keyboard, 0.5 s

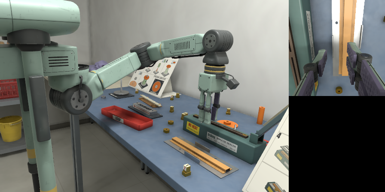R 224 257 691, 0 100 0, -84 0 -55, 34. Base. Camera 1246, 1 27 96, 100 -2 0

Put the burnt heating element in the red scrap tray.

> d90 r15 w20
